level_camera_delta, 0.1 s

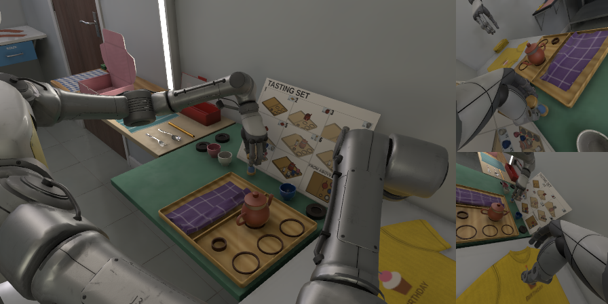R 242 486 530, 0 100 1, 8 -1 100, 65, tips 12 11 134, 26 91 135, 7 92 135, -11 43 71. L 62 628 982, 0 100 -2, -32 2 95, 23, tips 15 -30 134, 26 -69 136, 7 -69 135, -11 -45 62. Base. Camera 698, -1 52 85, 100 2 0

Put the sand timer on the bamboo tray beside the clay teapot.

R500500500t500500500i500500500r500500500 L492475473500510500485t501490498i499506498m500503499r500499499 B500500500
